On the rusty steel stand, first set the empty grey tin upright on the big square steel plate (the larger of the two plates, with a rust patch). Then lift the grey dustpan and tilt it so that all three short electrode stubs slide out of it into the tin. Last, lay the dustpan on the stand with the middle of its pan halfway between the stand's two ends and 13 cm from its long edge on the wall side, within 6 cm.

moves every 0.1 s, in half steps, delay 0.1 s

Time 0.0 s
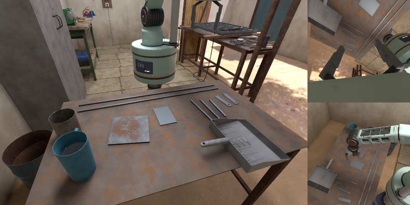C535 R551525417500600500413500549080e516431498

hold
R490504499500498500500
R477512495500494500500
R449526488500488500500
R422540482500480500497
R398552478500474500500
R382560475500470500500
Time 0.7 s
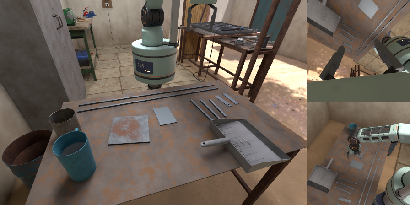C535 R545528415500600500410500544077e514431497

R374564473500468500500
R371566472500468500500
R369566471500468500500
R369566471500468500497
R369566471500468500500
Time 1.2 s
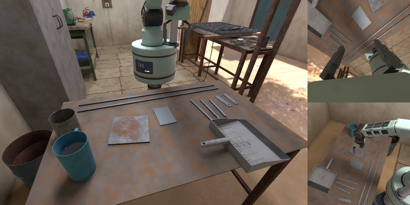C535 R521541410500600500403500524077e507433490

R371566472500466500496
R371566472499466502500
R371566472499468502500
R370566473499468502500
R369566471498468499497
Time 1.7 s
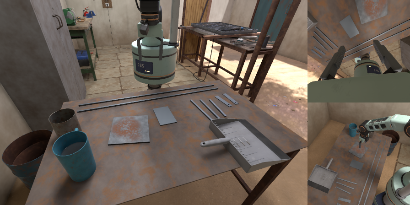C535 R495554404500600501400500501073e498439480

R369566471498466499500
R371568472498468499500
R371568472500468500500
R371568472500468500500
R369566471500466500500
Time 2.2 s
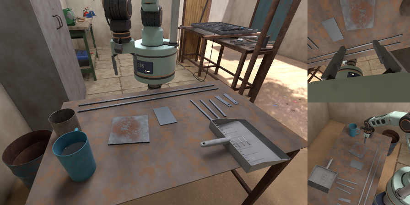C535 R469568398500600500402500479070e484448470

R368566473499466502497
R371566472499468502500
R371566472497468501496
R371566472498468499500
R369566471498468499496
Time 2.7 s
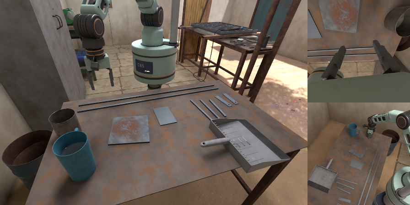C535 R443581392500600501409500457069e467461462

R372564472500468500500
R378562474500470500500
R394554477499474502500
R417542484497480501500
R447528489497486501500
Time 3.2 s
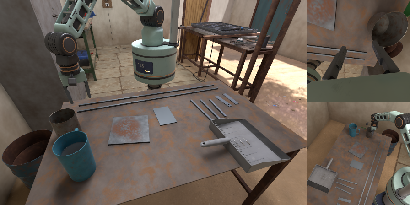C535 R418594387500600501421501439065e450480457

R473514493
hold
hold
hold
R500502500
R501514496
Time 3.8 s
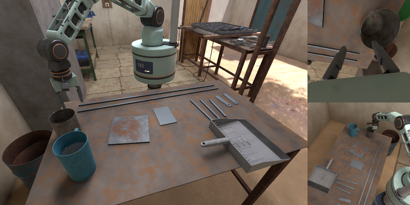C535 R411597385500600500425500434065e446486457

R501530490
R502554482
R500570475
R501572477
R500560479
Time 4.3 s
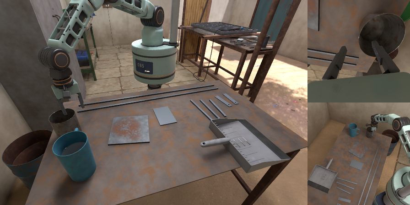C535 R411606382500600500425500434065e446492454

R502538488500500500500
hold
R501506498
hold
hold
R500500500500500500460
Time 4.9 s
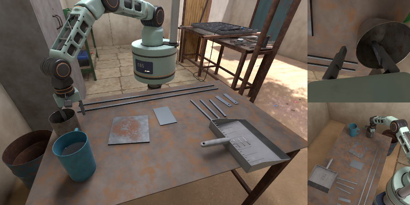C535 R412612380500600500425500434065e446500451

R500498500500500500460
R500498500500500500460
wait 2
R499500502500500500460
R499500502500500500476
hold
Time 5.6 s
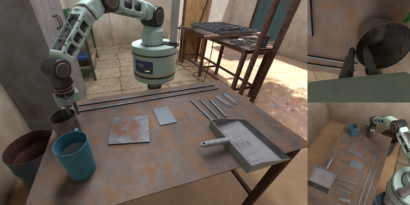C535 R412612380500600500425500434008e446500451

hold
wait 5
R502496501
hold
hold
hold
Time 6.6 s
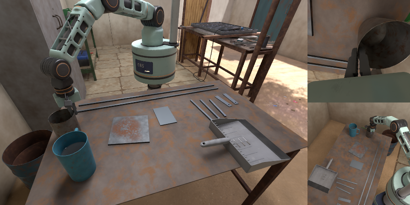C535 R412612380500600500425500434004e446500452

hold
R500482500
R506464500
R526442504
R554432507
R591446512
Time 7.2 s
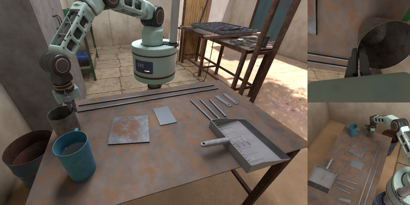C535 R413607380500600500424500434004e446497452

R619464517
R636486520
R640496521e578436493
R642498522e580444492
R642498522e580450494
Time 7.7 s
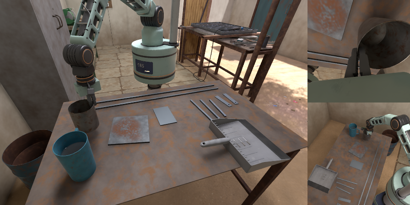C535 R437601383500600500425500434004e457481452

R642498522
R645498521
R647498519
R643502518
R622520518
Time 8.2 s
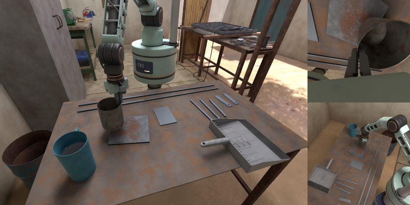C535 R465602387500600500424500435004e473473451

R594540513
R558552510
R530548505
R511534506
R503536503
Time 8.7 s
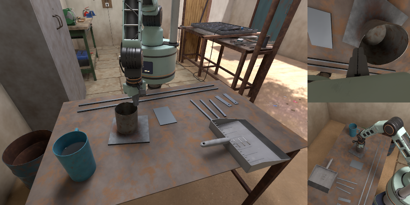C535 R481606389500600499424499434000e483473449

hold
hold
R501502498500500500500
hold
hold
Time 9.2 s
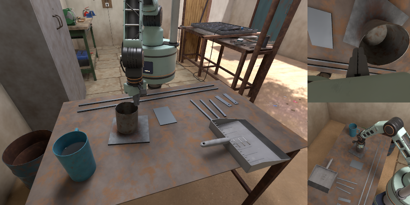C535 R481606390499600499424499435000e484473449

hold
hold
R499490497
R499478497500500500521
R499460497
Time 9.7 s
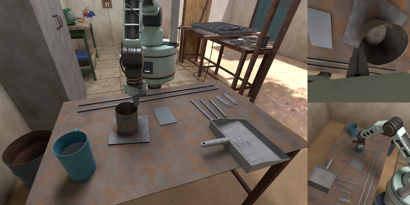C535 R481606389499600499424499435000e484472449

R500446500500500500540
R499446502
R499454502
R499470502
hold
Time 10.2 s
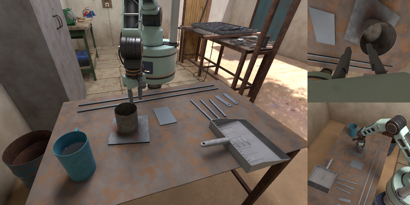C535 R481596389499600499424499435040e484467453

hold
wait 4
R514502494498494499500
R531506487498488499500
R560512475494476498500
R584518466492468498500
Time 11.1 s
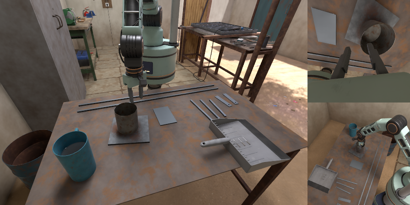C535 R482595388500600499426499433040e485466453

R606520456491460495500
R618522451491456495500
R625524449489452494500
R628526448489452494500
R629526451490452493500
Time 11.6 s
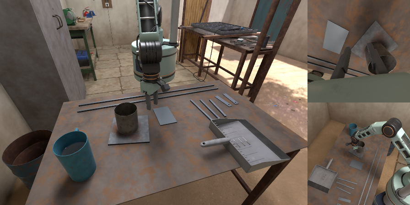C535 R502600380503600494446497416040e491471449

R628524448490452493500
R627524450490452491500
R629524451490452491500
R631524451493452489500
R631526451493452489500
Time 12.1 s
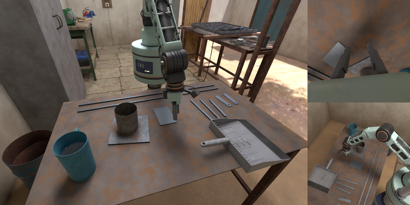C535 R527605370511599490476493403040e497482443

R631526451493452489500
R628526453493452489500
R626524454495454490500
R616522459495456490500
R594518467497464491500
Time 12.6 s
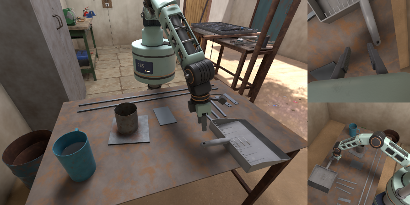C535 R553610360521597491508489401040e505500437

R569512476498474493500
R542506486
R521502494499494497500
hold
R500500500
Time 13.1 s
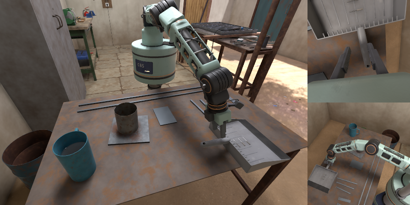C535 R567613355526596494525488404040e513514435

hold
hold
R505510497
R512522495498498499500
R524542491496498499500
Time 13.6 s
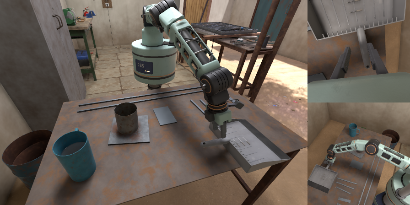C535 R567613355527596494525487404040e513515435

R531556487494496498500
R536564486
R536568486494498498500
R531560487494498498500
R525546489
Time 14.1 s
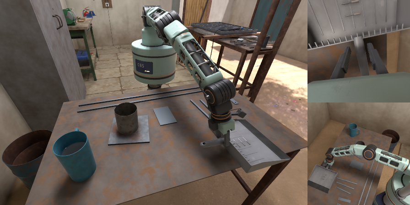C535 R573623353528596492527485405040e519528436

R515528492
hold
hold
hold
hold
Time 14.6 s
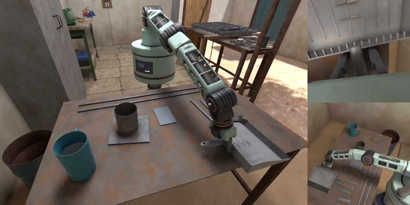C535 R576629351529595490527482405040e524538438

R502500501498500499460
hold
hold
hold
R498498499
hold
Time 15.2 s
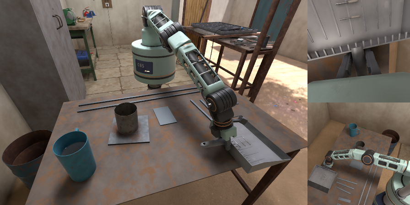C535 R576630351529595490527482405025e523537438

hold
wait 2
R501500498498500499500
R501500496
hold
hold
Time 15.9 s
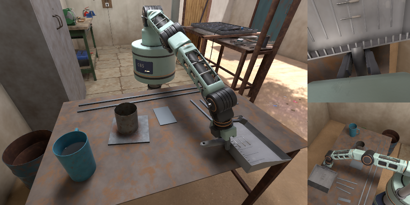C535 R576629352528596491527483405024e524538438

R504500495
hold
hold
hold
R501484498
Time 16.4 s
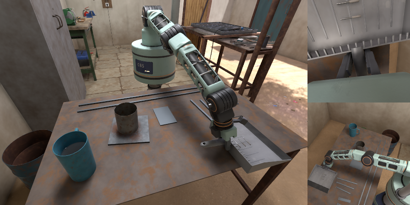C535 R576630351528596491528483405024e525539438

R500462500498502499500
R493428510508502502500
R480402523517500505500
R454390534525500508500
R427386538527500507500
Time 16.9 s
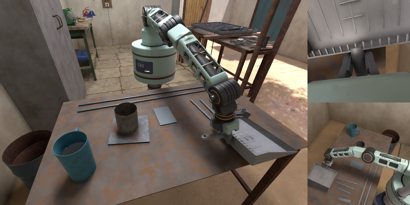C535 R574619353526596496528488405022e522530437

R395404534522502505500
R374426527513504504500
R361446523
R354456519502504501500
R352462518502504501500
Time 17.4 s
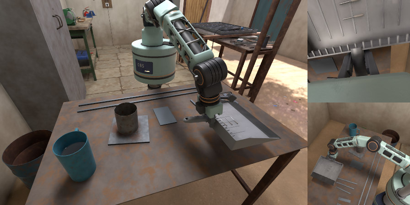C535 R553603359522597506526500404021e508509435

R352464516
R352466516501504503500
R352466516499504502500
R352468516499504502500
R352468516499504502500
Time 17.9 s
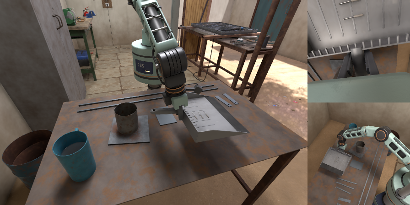C535 R524597362521598505524500403021e488496438

R353470514
R352472516499504502500
R352472516499504502500
R350474515
R351474514501504503500
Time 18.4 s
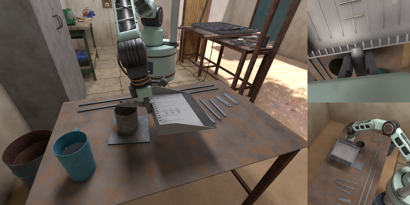C535 R494592365519598504522500402021e472488444

R350476515502504501500
R352478516499506502500
R352478516
R352478516499504502500
R350478515499504502500
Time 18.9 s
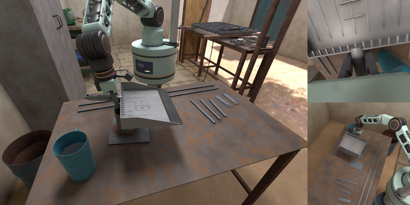C535 R465587368517598503519500402021e458487450

R350480515
R350482515499504502500
R350484515499504502500
R352484516499504502500
R357486515499504502500
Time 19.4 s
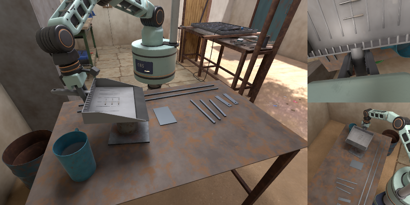C535 R435584370516599503517500401021e447490454

R365486516499504502500
R389488511
R417490509
R452494506500502500500
hold
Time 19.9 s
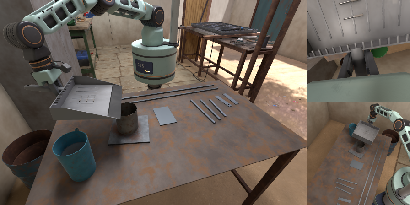C535 R412582373514599502515500401021e440500456

hold
hold
R502496501501500498500
hold
hold
hold
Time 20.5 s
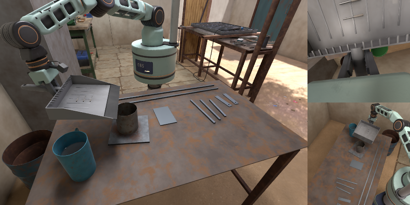C535 R410582373514599502514500401021e439502456

R503494503499500504500
R506490506499500510500
R512484510495500522500
R519478512495500530500
R523468514493500536500
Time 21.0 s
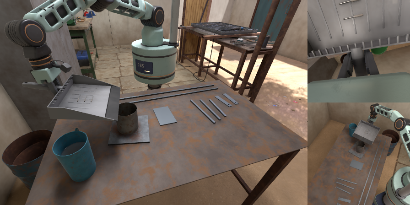C535 R411581374507600501514500401021e440497457

R529458513494500538500
R532446510494498538500
R533438508495498536500
R536432507495500536500
R537432508495500536500
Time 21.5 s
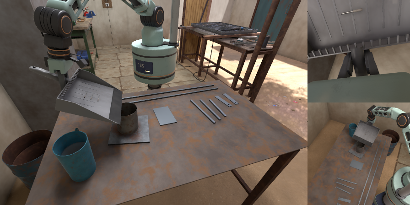C535 R416572375480598496515499401021e450475460

R542434507494500538500
R546436508494500538500
R550438507494500538500
R552440508494500538500
R556442509496500539500
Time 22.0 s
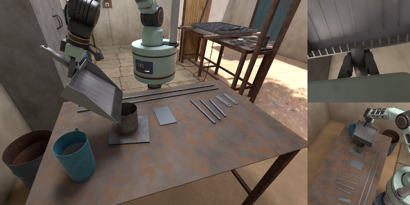C535 R424560377455589492515499401021e468461461

R558446510496500539500
R560450509496500539500
R560454509495500536500
R554464509494500532500
R544472508497500524500
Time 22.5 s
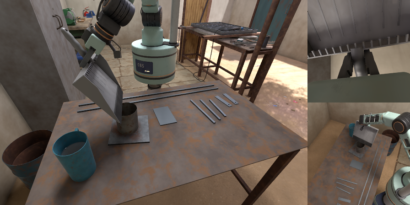C535 R436550378433573490515500401021e487454462

R527484507497500516500
hold
hold
hold
hold
hold
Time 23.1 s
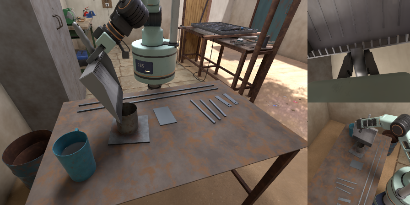C535 R440548379426567488515499401021e494453463

hold
hold
R499496502
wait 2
R496498499502500494500
R491500495502500488500
R485504489503502476500
R480508485504502468500
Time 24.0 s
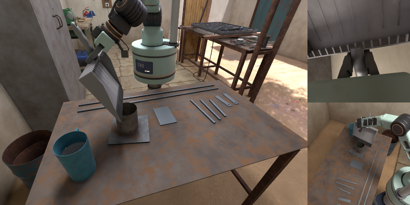C535 R439548379429569489515500401021e493453463

R483516480506502460500
R491524476506502454500
R507536473505504451500
R527546469506504449500
R559562466504504453500
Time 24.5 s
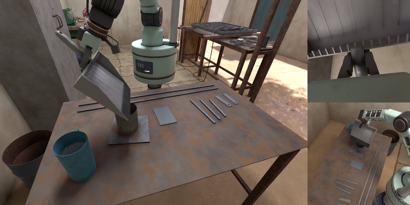C535 R438553374451587494513500401021e480456462

R587572463504504455500
R609582461503506459500
R617588462504506461500
R618592464504506461500
R618594464503506463500
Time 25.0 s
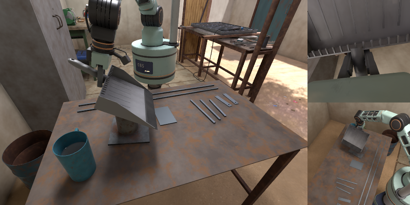C535 R455568367478597498509500400021e474467455

R616594465501506463500
R614596465501506465500
R611598466501506465500
R609600467502506467500
R608600469502506467500
